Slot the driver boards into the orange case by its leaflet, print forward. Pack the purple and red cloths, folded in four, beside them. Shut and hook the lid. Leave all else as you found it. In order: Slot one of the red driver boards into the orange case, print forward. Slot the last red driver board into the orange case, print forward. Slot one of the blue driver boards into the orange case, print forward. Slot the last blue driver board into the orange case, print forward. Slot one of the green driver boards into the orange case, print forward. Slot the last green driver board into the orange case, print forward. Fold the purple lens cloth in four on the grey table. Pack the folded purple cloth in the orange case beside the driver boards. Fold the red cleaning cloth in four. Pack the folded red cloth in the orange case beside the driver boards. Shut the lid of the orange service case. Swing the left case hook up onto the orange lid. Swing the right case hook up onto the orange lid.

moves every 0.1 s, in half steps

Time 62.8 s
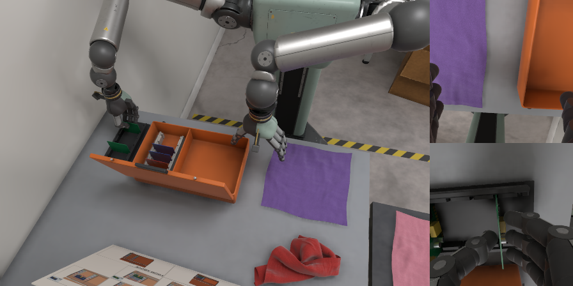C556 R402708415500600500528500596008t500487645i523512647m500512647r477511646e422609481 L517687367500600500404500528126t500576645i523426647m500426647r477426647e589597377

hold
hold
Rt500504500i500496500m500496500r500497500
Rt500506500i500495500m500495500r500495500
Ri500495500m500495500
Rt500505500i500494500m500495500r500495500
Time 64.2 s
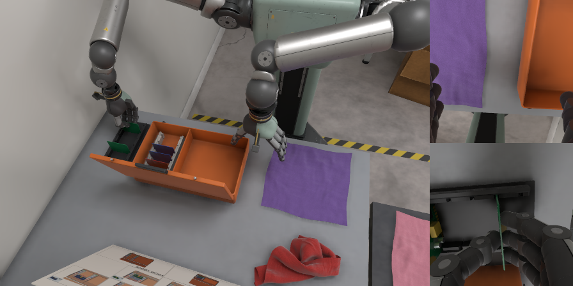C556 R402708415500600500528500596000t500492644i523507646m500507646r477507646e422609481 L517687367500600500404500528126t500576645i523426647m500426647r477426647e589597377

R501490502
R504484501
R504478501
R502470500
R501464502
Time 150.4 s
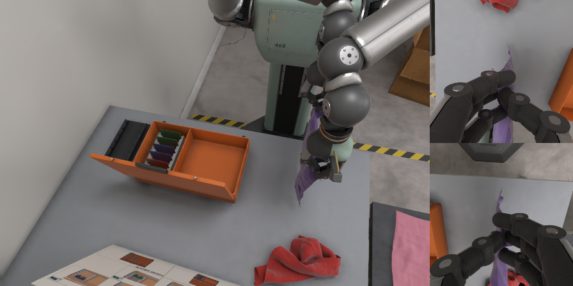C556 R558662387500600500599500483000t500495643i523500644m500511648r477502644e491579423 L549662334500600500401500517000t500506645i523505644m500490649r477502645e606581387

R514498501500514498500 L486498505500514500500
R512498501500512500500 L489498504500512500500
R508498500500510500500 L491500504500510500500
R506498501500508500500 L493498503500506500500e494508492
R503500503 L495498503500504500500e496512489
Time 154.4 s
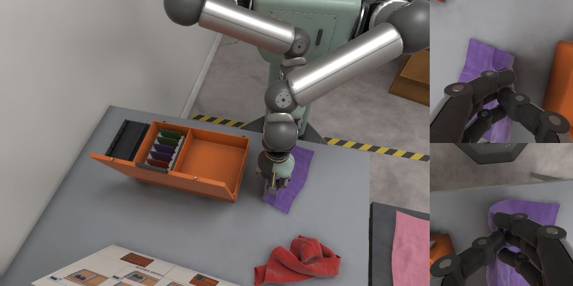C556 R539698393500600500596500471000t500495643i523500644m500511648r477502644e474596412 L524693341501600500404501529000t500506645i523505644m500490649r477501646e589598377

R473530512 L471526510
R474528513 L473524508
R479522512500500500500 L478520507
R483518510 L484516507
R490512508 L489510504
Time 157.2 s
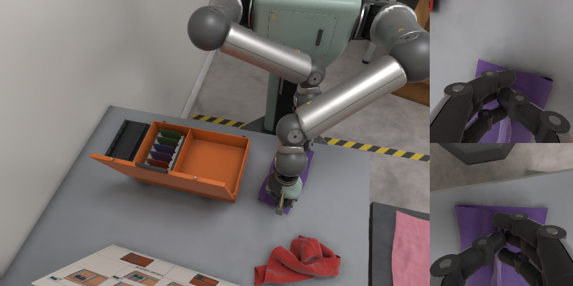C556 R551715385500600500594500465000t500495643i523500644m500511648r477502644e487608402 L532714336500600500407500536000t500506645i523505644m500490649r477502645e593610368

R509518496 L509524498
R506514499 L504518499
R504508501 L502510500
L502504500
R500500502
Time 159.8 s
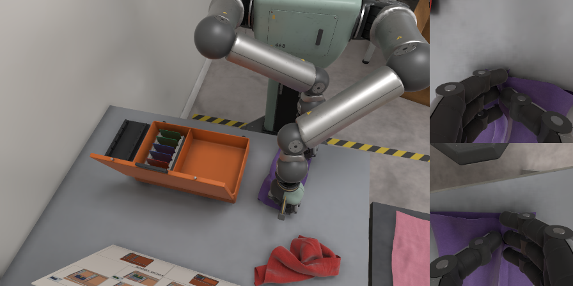C556 R555720383502600499593498464002t500490644i523508646m500510646r477508646e490612400 L535720334502600499407502536000t500508645i523496646m500490648r477496646e593615367

R511498498t500495502i500504501m500502500r500504501 L508500500t500502500i500496501m500503498r500495501
R511498496t500494501i500506501m500505501r500506501 L508500500t500505500i500494500m500500498r500495500
R511498496t500493500i500507500m500507500r500507500 L508500500t500509500i500493500m500495498r500494500
Rt500490500i500510500m500510500r500510500 Lt500513499i500490500m500490499r500491500
Rt500488500i500511500m500511500r500511500 Lt500515499i500489500m500489500r500490500
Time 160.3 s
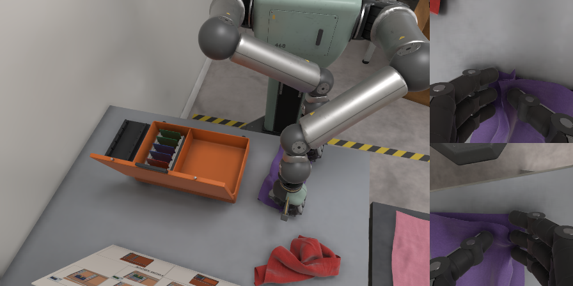C556 R557720382502600500593498464021t500480645i523519646m500519646r477519646e493613399 L537721334502600499407502536015t500518644i523486647m500486645r477486647e595614366

Rt500488500i500512500m500512500r500512500 Lt500514499m500492501
Rt500491500 L500498502t500507500
Lt500502501
Lt500496501
Lt500495501
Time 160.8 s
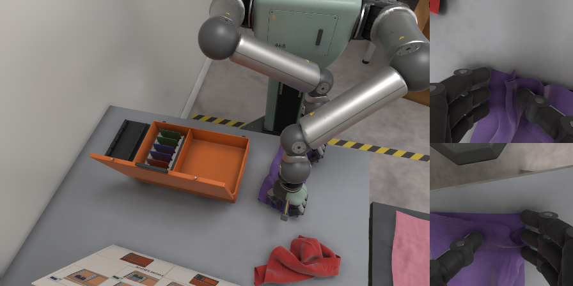C556 R557720382502600499593498464041t500470645i523529646m500529647r477528646e493612399 L537721334502600499407502536028t500525645i523480647m500480646r477480647e595614366

Lt500495500
Lt500496500
Lt500497500
hold
Rt500498500i500502500m500502500r500502500 Lt500501500i500498500m500498500r500498500
R500492502t500495500i500505500m500505500r500505500 L500492502t500505500i500495500m500494500r500494500
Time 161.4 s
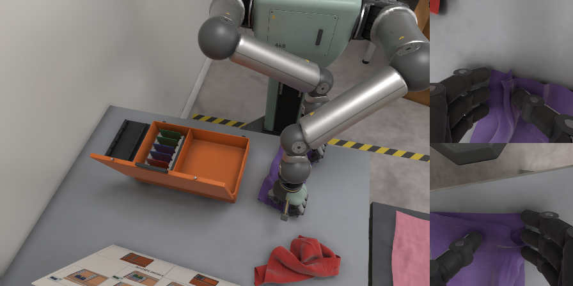C556 R557720382502600499593498464043t500469645i523530646m500530647r477529646e492612399 L537721334502600499407502536025t500521645i523479647m500479646r477479647e595614366

R500484502t500491500i500509500m500508500r500509500 L500484502t500510500i500492500m500491500r500491500
R501474502m500507500 L500474502t500513500i500490500m500489500r500489500
R500468502m500505500 L501466502t500513500i500488500m500489500r500489500
R498464501500498500500 L501464502500498500500t500511500i500489500m500490500r500490500
R497462503500496500500 L501462502500494500500
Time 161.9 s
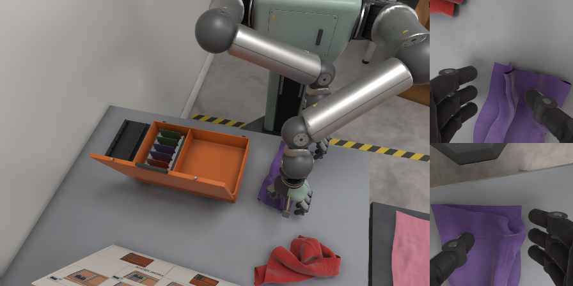C556 R557712382502600499594498465059t500461645i523537646m500537646r477537646e491609401 L537713334502600499406502535054t500536645i523464647m500465646r477465647e596611368

R497462503500494502500e499472514 L501462504502494500500
R495462503500494502500 L503462505501494502500
R493464504501494502500 L505464505500494502500
R493466504501494502500 L507466506500494502500t500501500
R493472504501494502500 L505472503
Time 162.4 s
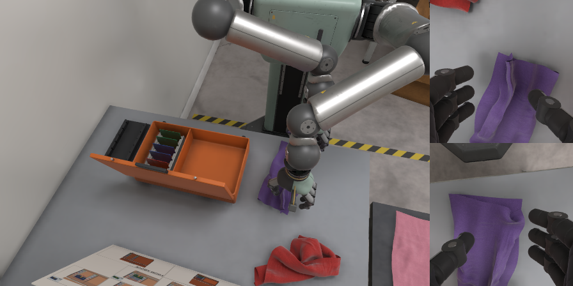C556 R556703382500600500595499470059t500461645i523538646m500538646r477538646e490602404 L538703334500600499405500530059t500539645i523462647m500462646r477463647e600606369

R493482504 L503480503502496500500
R497490503500498500500
L500496502
hold
hold
R500500502500498500500t500502500i500499500m500499500r500499500 L505496503498498500500t500496500i500503500m500503500r500503500
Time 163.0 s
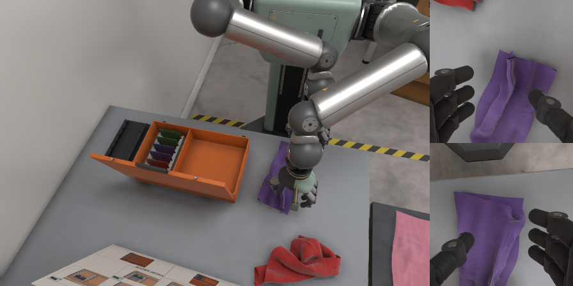C556 R555701383500600500596500472059t500461645i523538646m500538646r477538646e489600405 L538702334500600500404500528059t500539645i523462647m500462646r477463647e600605370

R498500501500494500500t500505499i500498500m500497500r500498500 L511494505498494500500t500495500i500505500m500505500r500505500
R498498501500488500500t500501500i500499500m500499500r500499500 L519492505500488500500t500495500
R498498501498482500500t500505499i500497500m500497500r500497500 L528490504500482500500t500495500i500505500m500505500r500505500
R498500501498476500500t500499500i500499500m500500501r500499500 L537486507500474500500t500497500i500501500m500501500r500501500
R496500501500472500500m500500501 L547484511500470500500t500493499i500503500m500503500r500503500
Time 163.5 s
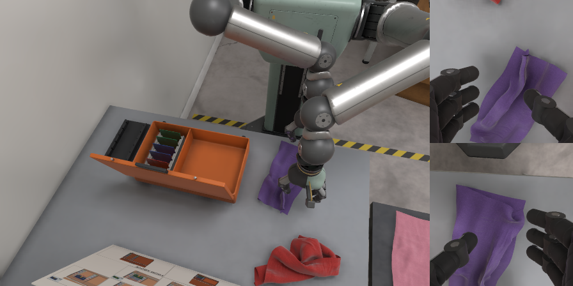C556 R555701383501600500599499487054t500464644i523536646m500536647r477535646e489600406 L546699336500600500401500512048t500533645i523467647m500468646r477468647e607603369

R496502501500468502500m500501500e505490505 L553482512500466500500t500499500i500501500m500500501r500501500
R496502501500466502500 L553482510500464500500t500495499i500503500m500503500r500503500
R495502503500464500500 L551484512500462500500t500501500i500501500m500501500r500501500
R493504503498464500500 L550486514500462498500
R494506501498464500500 L548488515500464498500
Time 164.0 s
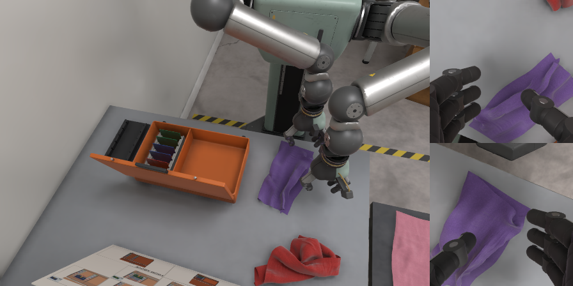C556 R553703382500600500598500520056t500463645i523536646m500536647r477535646e490598407 L560696339500600500402500478044t500531645i523469647m500470647r477470647e622602370

R494506501500464500500 L545490517500462500500
R496506501500464500500 L543494518500462500500
R495506503500466500500 L541496518500464498500e536500506
R493506503500466500500 L539498517500464498500
R493506503498464500500 L537498519500464500500
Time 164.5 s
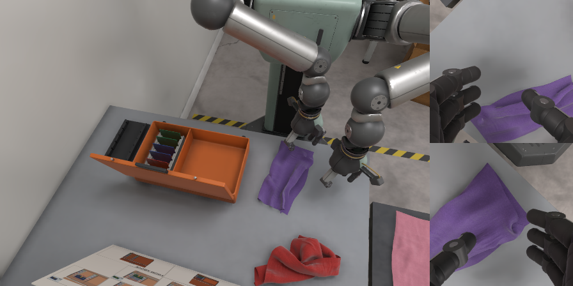C556 R552705382500600500586500551056t500463645i523536646m500536647r477535646e490597407 L571695343500600500416500446045t500532645i523469647m500470647r477470647e635603372

R494506501498464500500e505494503 L536498521500464500500e537502511
R494506501500466500500 L538498521500462498500e531488517
R494508501500466498500 L538498521500462498500e529490517
R494510501500464498500 L536498521500464500500e534502512
R494514501500464500500 L534498522500464500500e535506510
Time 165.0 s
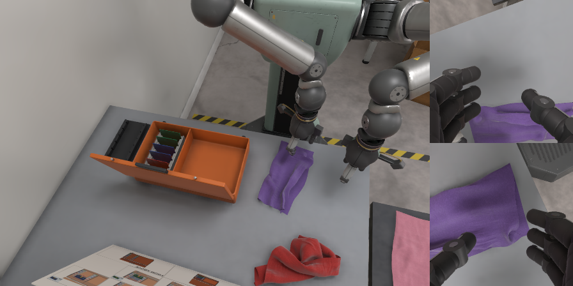C556 R551707382501600501564498577056t500463645i523536646m500536647r477535646e490596408 L581695348500600500440500420045t500532645i523469647m500470647r477470647e646602376

R496516501500466500500 L532498522500464500500
R494520501500468498500 L529498523500464498500
R494524501500470498500 L526498522500468498500
R494530501500480500500 L518498519500474500500
R496534501500490500500 L514498518500478500500
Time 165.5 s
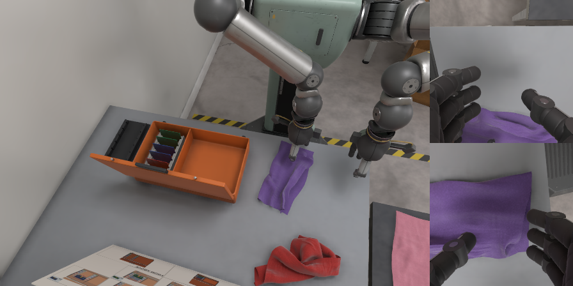C556 R550714381501600502543497590056t500463645i523536646m500536647r477535646e492598406 L589695353500600500466500406045t500532645i523469647m500470647r477470647e654604379

R498528501 L509498512500486500500
R498520501 L504498507500492500500
R497510503 L501498504
hold
R500498502
hold
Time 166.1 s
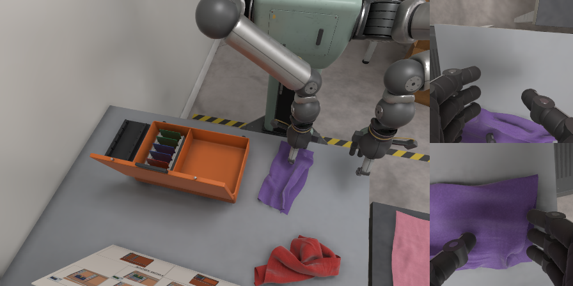C556 R549718381501600503542497591056t500463645i523536646m500536647r477535646e492601404 L590695355500600500471500404045t500532645i523469647m500470647r477470647e656605380

R500500502
R500502502
R498504501
hold
R500500502
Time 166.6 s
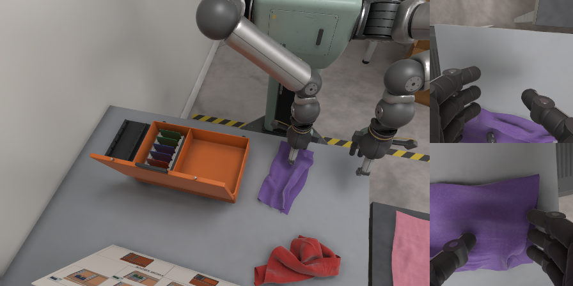C556 R549719381501600503542497591056t500463645i523536646m500536647r477535646e492602404 L590695355500600500471500404045t500532645i523469647m500470647r477470647e656605380

hold
hold
R498502501
R497506503
hold
hold
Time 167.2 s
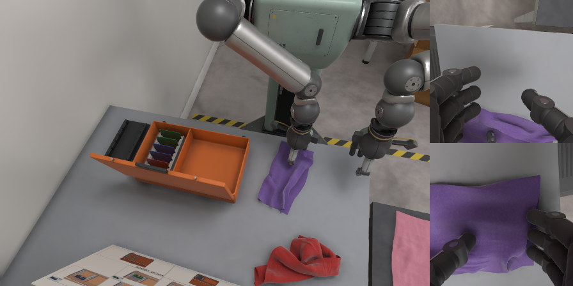C556 R549720381501600502542497591056t500463645i523536646m500536647r477535646e492602404 L590695355500600500471500404045t500532645i523469647m500470647r477470647e656605380

R500498502
hold
hold
R500502502
R500506502
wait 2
Rt500501500i500499500m500498500r500498500
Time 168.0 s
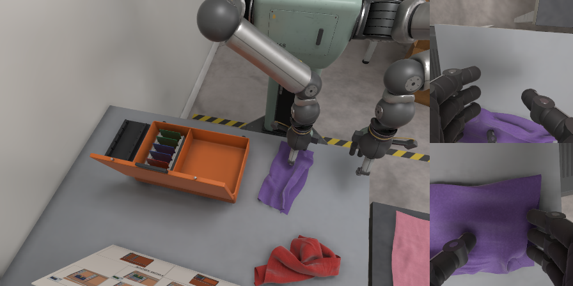C556 R549721381501600502542498591056t500463644i523536646m500536647r477535646e493603403 L590695355500600500471500404045t500532645i523469647m500470647r477470647e656605380

R498504501502500499500t500502500m500499500r500499500
Rt500507500i500496500m500496500r500496500e502502500
Rt500512498i500493499m500494499r500494499
Rt500514498i500493499m500493499r500493499
Rt500513498i500493499m500493499r500493499
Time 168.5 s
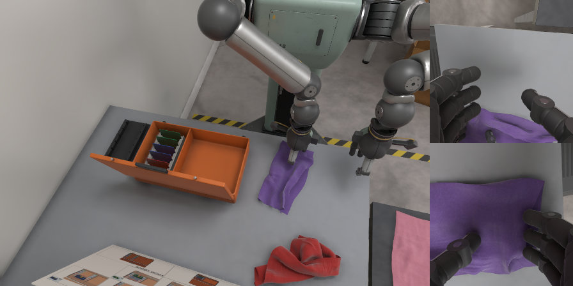C556 R549721381501600502543497590043t500470643i523530646m500531646r477530646e493602404 L590695355500600500471500404045t500532645i523469647m500470647r477470647e656605380

Rt500511498i500494499m500493499r500494499
Rt500509499i500493500m500493500r500494500
Rt500508499i500494500m500494500r500494500
Rt500506499i500494500m500495500r500495500
Rt500506499i500493499m500495499r500495499
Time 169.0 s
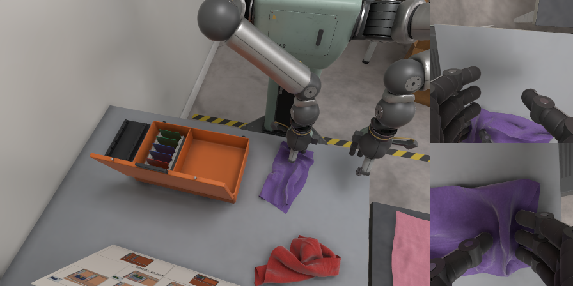C556 R549721381501600503542496590022t500483642i523524645m500522646r477521645e493603404 L590695355500600500471500404045t500532645i523469647m500470647r477470647e656605380

Rt500505499i500493499m500495499r500495499
Rt500505499m500495499r500495499
Ri500495500r500496500
Rt500504500i500495500m500497500r500497500
Ri500495500m500497500r500497500
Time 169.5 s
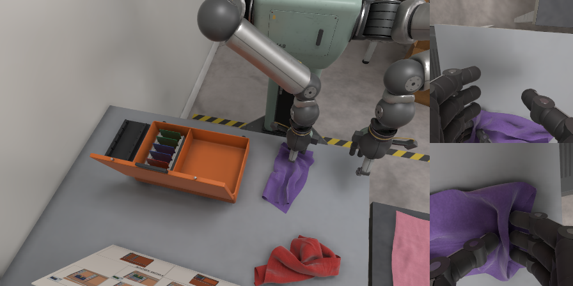C556 R549721381502600504542496590010t500488641i523517645m500516645r477515645e493603404 L590695355500600500471500404045t500532645i523469647m500470647r477470647e656605380

Rt500503500i500495500m500497500r500497500
R500500502t500503500i500495500m500497500r500497500
Rt500504500m500497500r500497500
Ri500495500m500497500r500497500
Rt500504499m500496500r500497500
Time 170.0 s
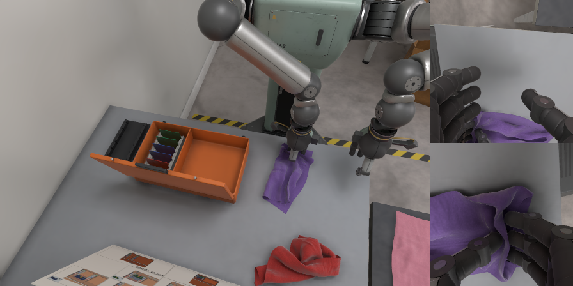C556 R549721381502600504542496590003t500492641i523512645m500512645r477511645e493603404 L590695355500600500471500404045t500532645i523469647m500470647r477470647e656605380

Rt500504499i500496500r500497500
Rt500504499i500495499m500496499r500497500
Rt500504499m500495499r500497500
Rt500505498
Ri500497499m500494498r500498499
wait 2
Rr500499500
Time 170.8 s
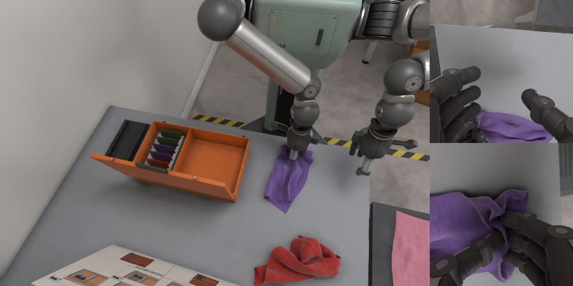C556 R549721381502600503542496590000t500494641i523508644m500512646r477506644e493603404 L590695355500600500471500404045t500532645i523469647m500470647r477470647e656605380

R498500501
R498496501
R498490501i500498500
R498482500
R499478498t500504499
R499478498498500500500i500499500m500494499
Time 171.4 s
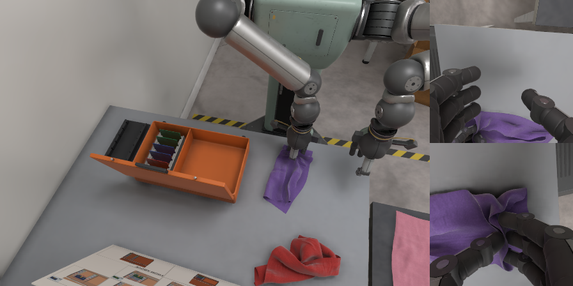C556 R549717381502600503542497590000t500495641i523506644m500512646r477506644e492601405 L590695355500600500471500404045t500532645i523469647m500470647r477470647e656605380

R497478495498500501500r500499500
R495478495t500505498i500499500m500493498
R496478493498500501500i500498500r500498500
R494478492m500493498
R494478492t500506498
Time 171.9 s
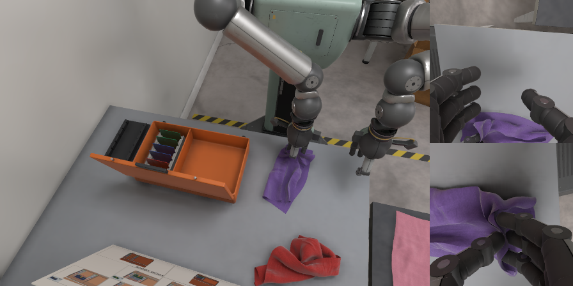C556 R548712378501600501543498590000t500495642i523504644m500511647r477504644e492598407 L590695355500600500471500404045t500532645i523469647m500470647r477470647e656605380

R494478490498500500500m500492498
R494484492498500501500r500499500
R495490495i500499500m500491497
R496494499t500506497r500499500
R498496501t500507497i500498500r500499500
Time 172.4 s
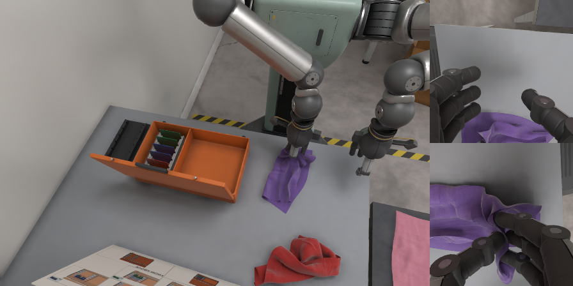C556 R547709376500600501543500590000t500495642i523503644m500512647r477503644e491596408 L590695354500600500471500404045t500532645i523469647m500470647r477470647e656605380

hold
Rm500490497r500499500
hold
Rt500507497r500499500
hold
Rm500489496r500499500
Ri500499500
R498500501t500508497
R498504500
R498510500r500499500
R499518498t500508496i500499499m500488496
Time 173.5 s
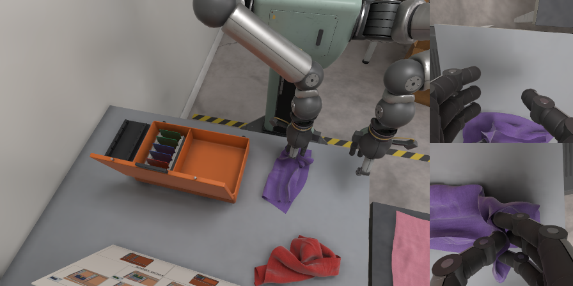C556 R547710376500600501543500590000t500496643i523502644m500512648r477501644e491596408 L590695355500600500471500404045t500532645i523469647m500470647r477470647e656605380

R499522498
R498522500498500500500i500498500r500499500
R498522500i500499500
R498524501m500487495e508512492
R498522501t500508496
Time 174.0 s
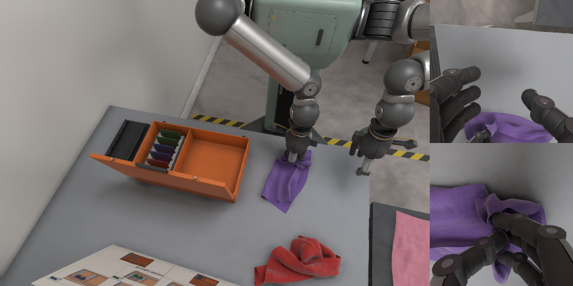C556 R547717375500600500543500591000t500496643i523500644m500512648r477500644e492600405 L590695355500600500471500404045t500532645i523469647m500470647r477470647e656605380

R500516502
R500510502
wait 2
R499500504
hold
Rt500504497i500502500m500490496r500502500
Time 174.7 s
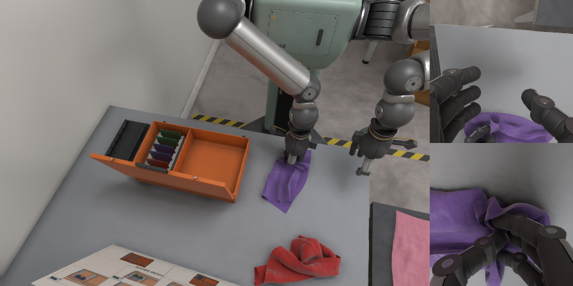C556 R547719375500600500543500591000t500496643i523500644m500512648r477500644e493601404 L590695355500600500471500404045t500532645i523469647m500470647r477470647e656605380

R499498504t500499500i500505502m500492498r500505502
R501494506t500492501i500510502m500498498r500510502
R502490509t500494502i500507502m500496498r500507502
R502486509t500491502i500507501m500500498r500507501
R504484511t500496502i500503501m500501500r500503501
